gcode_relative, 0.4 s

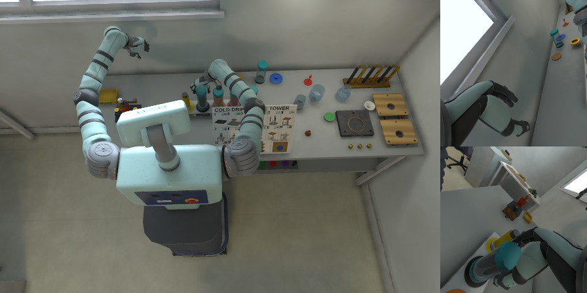R 543 -74 183, 0 -1 -100, 5 100 -1, 62, tips 13 2 104, 18 77 105, 3 77 105. L 652 195 359, 0 0 -100, -83 56 0, 40, tips 13 -13 105, 18 -66 105, 4 -65 105. Base. Camera -308 -159 1419, 40 0 -92, -3 -100 -1

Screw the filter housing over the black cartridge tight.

T1 G91 G1 X0.3 Y0.5 Z0.2 A0.5 B0.2 C8.4 S53.5
T1 M100 (thumb) 0.1 0.6 0.0
T1 M100 (index) -0.1 -0.3 -0.1
T1 M100 (middle) 0.0 0.7 0.0
T2 G91 G1 X0.3 Y0.7 Z-0.2 A0.0 B0.0 C0.0 S40.2
